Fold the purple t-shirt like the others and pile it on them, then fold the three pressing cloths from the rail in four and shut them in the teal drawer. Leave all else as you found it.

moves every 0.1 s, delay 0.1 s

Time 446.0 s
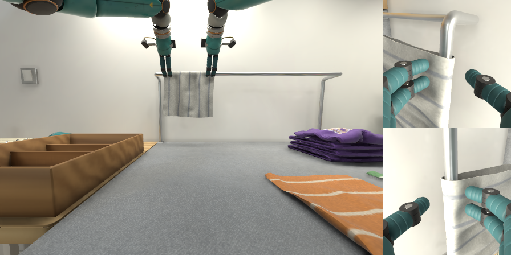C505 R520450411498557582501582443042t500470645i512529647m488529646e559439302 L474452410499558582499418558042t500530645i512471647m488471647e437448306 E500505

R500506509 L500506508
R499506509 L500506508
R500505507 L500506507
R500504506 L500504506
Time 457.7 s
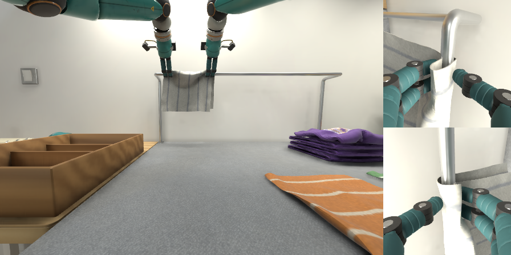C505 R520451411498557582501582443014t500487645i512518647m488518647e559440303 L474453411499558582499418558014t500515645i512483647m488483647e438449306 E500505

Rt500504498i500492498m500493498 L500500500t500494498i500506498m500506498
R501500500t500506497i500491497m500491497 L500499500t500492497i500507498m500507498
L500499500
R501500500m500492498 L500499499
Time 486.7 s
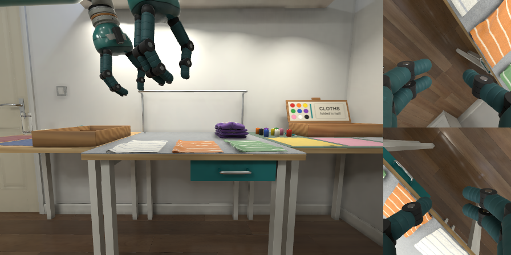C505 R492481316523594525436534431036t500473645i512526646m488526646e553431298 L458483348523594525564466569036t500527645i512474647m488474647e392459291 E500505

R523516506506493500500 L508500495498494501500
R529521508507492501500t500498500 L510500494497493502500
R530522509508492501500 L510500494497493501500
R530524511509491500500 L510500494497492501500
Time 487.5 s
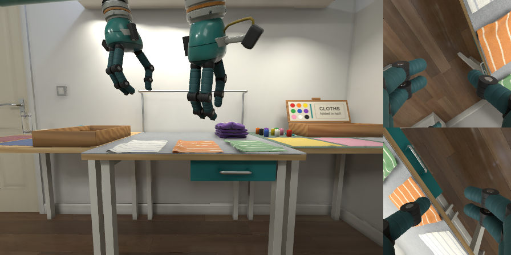C505 R515500326512585551453550427040t500471645i512528646m488528646e585441298 L466483343514597522548474584048t500533645i512468647m488468647e400456296 E500505

R532536520512487501500 L512500497495488501500
R529537522513488499500 L512500498496488501500e513491505
R527539524514489497500 L511500500497488502500e513485503
R524539525515491495500 L510500501498489501500
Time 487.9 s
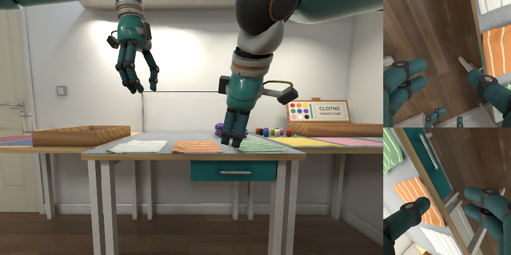C505 R528515335502574567467564431040t500471645i512528646m488528646e601453295 L471483342509598518533480592048t500533645i512468647m488468647e406452298 E500505

R521538526516493493500 L509500502499489500500
R519537527516495492500 L508500503500490501500
R517535527515495492500e501528503 L508499504500490501500
R515534527514496493500e498527504 L507500505499491501500
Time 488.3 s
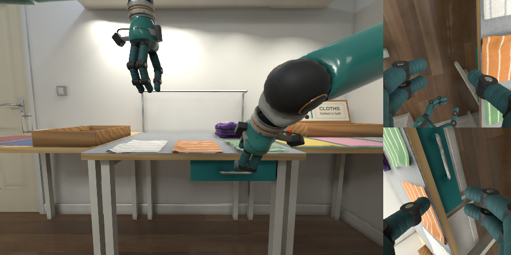C505 R537532347501557582481581444040t500471645i512528646m488528646e604466295 L475482343504598518518482597048t500533645i512468647m488468647e411450300 E500505

R512532527513496494500e496527504 L506500505500492500500
R510530525512496494500e494527504 L505501505500492500500
R508527523512496494500 L504500506500493500500e508492501
R507526522511496495500 L504500506499493501500e507490499
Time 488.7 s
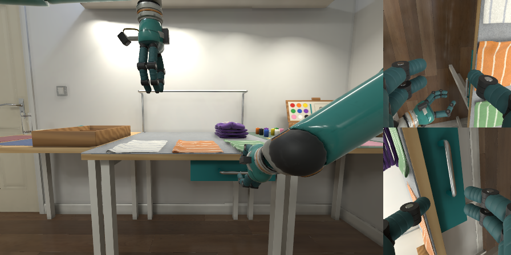C505 R542545358500541591492591459040t500471645i512528646m488528646e602478297 L477483345502598517506483598048t500533645i512468647m488468647e415449301 E500505

R505523520509497496500 L504499505500494501500e508491500
R502514512505498497500
hold
hold
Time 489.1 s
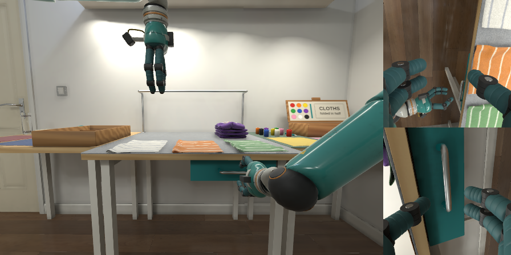C505 R544552365499531595499595469040t500471645i512528646m488528646e599484298 L478482347499598517499483598048t500533645i512468647m488468647e417446301 E500505

R501500500 L500500500
R501500501t500504500i500496500m500496500
R500502502503500500500t500505500i500495500m500495500
R500505504505500500500t500505500
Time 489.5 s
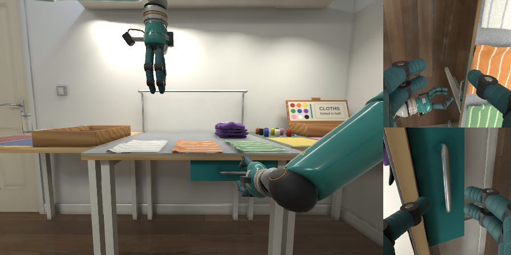C505 R544552365499530595499595470037t500473645i512527646m488527646e599485298 L478482347499598517499483598048t500533645i512468647m488468647e417446301 E500505

R500507505506501500500t500504500i500495500m500496500
R500507507507500501500t500507498i500495499m500495499
R499507510508500501500t500502500i500498500m500498500
R499508513509500500500t500507498i500495499m500495499
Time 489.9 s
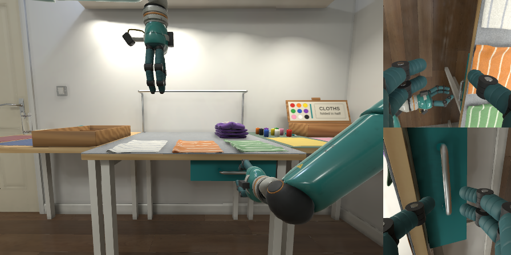C505 R544555368499521598498598479025t500479645i512521646m488521646e596491298 L478482347500598517499483598048t500533645i512468647m488468647e417446301 E500505

R500506516508500500500t500498501i500500501m500500501
R500505518506500500500
R499503520i500502501
R500503520m500501500
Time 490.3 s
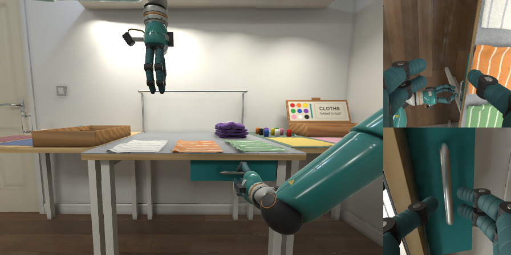C505 R544557375499510599498599490024t500479645i512520647m488520647e592496299 L478482347499598517499483598048t500533645i512468647m488468647e417446301 E500505

R500502520e491500504
R500501518e491499504
R500500511
hold
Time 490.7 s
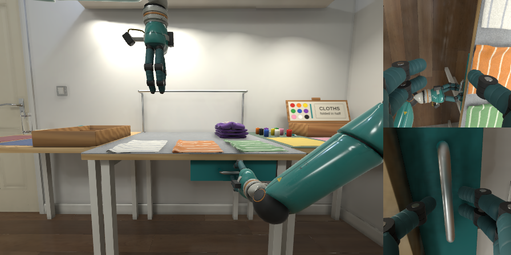C505 R544558383499510599498599490025t500478645i512521647m488521647e589497300 L478482347499598517499483598048t500533645i512468647m488468647e417446301 E500505

hold
R500500500
Rt500504500i500495500m500496500
R500500502t500505500m500495500
R500501503t500505500i500494500m500495500
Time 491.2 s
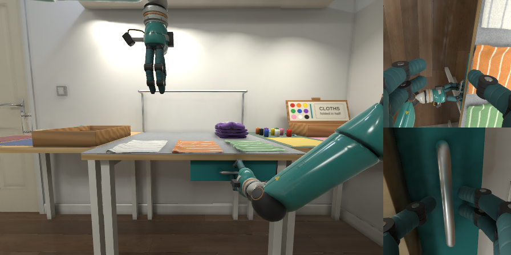C505 R544558383499511599498599489022t500480645i512519647m488520647e588497300 L478483347500598517499483598048t500533645i512468647m488468647e417446301 E500505

R500501503t500505500i500494500m500495500
R500501503t500505500i500494500m500495500
Rt500505500i500494500m500495500
R500500501t500505500i500494500m500495500
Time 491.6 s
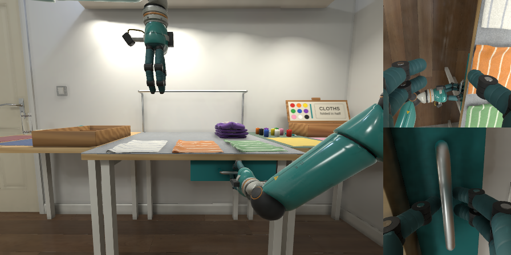C505 R544558385499511599498599489010t500486645i512512647m488514647e588497300 L478483347500598517499483598048t500533645i512468647m488468647e417446301 E500505

Rt500505500i500494500m500495500
Rt500505500i500494500m500495500
Rt500505500m500495500
Rt500501499i500498499m500498499
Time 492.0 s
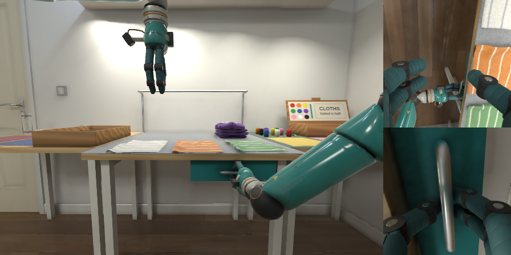C505 R544558385499511599498599489000t500492645i512506647m488508647e588497300 L478483347500598517499483598048t500533645i512468647m488468647e417446301 E500505

Rt500505498i500495498m500495498
Rt500509495i500492496m500492496
Rt500513494i500490495m500491496
R500500497t500509496i500492497m500494498
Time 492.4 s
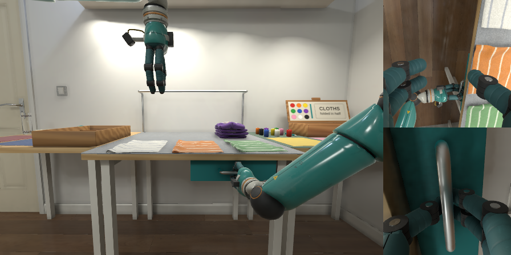C505 R544558385499511599498599489000t500495644i512503646m488504645e588497300 L478483347500598517499483598048t500533645i512468647m488468647e417446301 E500505

R500500494t500501500i500498500m500500501
R500501491499500500500i500499500m500501501
R500501488t500505498i500495498m500497499 L500500500
R500501487499500500500t500511494i500491495m500493496
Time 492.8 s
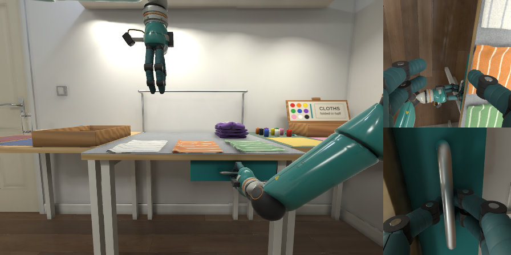C505 R544558383499511599498599489000t500494645i512503647m488504646e589496300 L478483347500598517499483598048t500533645i512468647m488468647e417446301 E500505

R500501486499500500500t500512494i500490495m500492496
R500501487498500500500t500512494
R500501488
R500501490
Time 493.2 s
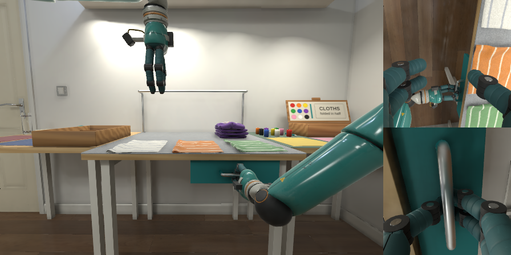C505 R544558378499513599498599487000t500495644i512502646m488503645e592496299 L478483347500598517499483598048t500533645i512468647m488468647e417446301 E500505

R500501491
R500501494499500500500
hold
hold
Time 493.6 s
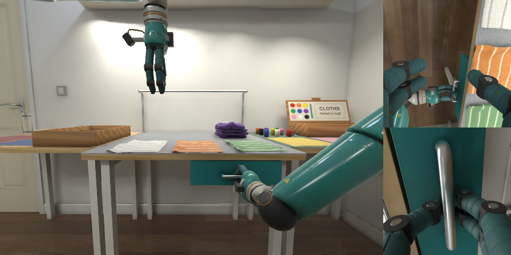C505 R544558375499514599498599486000t500496644i512502646m488503645e592495299 L478483347500598517499483598048t500533645i512468647m488468647e417446301 E500505

R500501493499500500500
R500501486498500500500e503495500
R500501482497500500500
R500501481496500500500
